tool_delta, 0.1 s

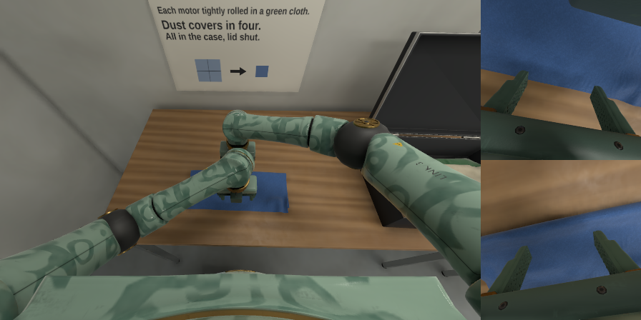R -9 558 366, 0 100 0, 100 0 -2, 84. L -10 560 252, 0 100 10, 100 0 -2, 84. Base. Head 0 54. Camera 626, 0 81 58, 100 0 0

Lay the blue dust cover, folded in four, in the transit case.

R501500522500500500500 L499499522500500500500 B500500500
